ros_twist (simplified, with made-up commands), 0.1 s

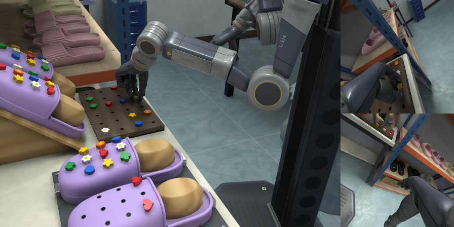R 139 -288 12, 0 0 -100, 100 0 0, 96, tips 15 -12 123, 21 106 124, 4 106 125, -13 107 122, -28 104 102. L 464 -2 34, 0 0 -100, -53 85 0, 17, tips 15 -31 124, 24 -63 125, 6 -63 125, -10 -40 66, -22 -39 59. Base. Camera 456 934 523, -8 -86 -51, -100 9 1

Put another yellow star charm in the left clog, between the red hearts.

right_twist: {linear: {x: 0.000, y: 0.000, z: 0.000}, angular: {x: 0.00, y: 0.00, z: 0.00}}
right_gripper: {position: 0.096}
right_thumb: {thumb_x: 0.000, thumb_y: 0.000, thumb_z: 0.000}
right_index: {index_x: 0.000, index_y: 0.000, index_z: 0.000}
right_middle: {middle_x: 0.000, middle_y: 0.000, middle_z: 0.000}
right_ring: {ring_x: 0.000, ring_y: 0.000, ring_z: 0.000}
right_little: {little_x: 0.000, little_y: 0.000, little_z: 0.000}
left_twist: {linear: {x: 0.000, y: 0.000, z: 0.000}, angular: {x: 0.00, y: 0.00, z: 0.00}}
left_gripper: {position: 0.011}
left_thumb: {thumb_x: 0.001, thumb_y: -0.025, thumb_z: 0.000}
left_index: {index_x: 0.000, index_y: 0.028, index_z: 0.001}
left_middle: {middle_x: 0.000, middle_y: 0.028, middle_z: 0.001}
left_ring: {ring_x: 0.000, ring_y: 0.000, ring_z: 0.000}
left_little: {little_x: 0.000, little_y: 0.000, little_z: 0.000}
cmd_vel: {linear: {x: 0.000, y: 0.000}, angular: {z: 0.00}}
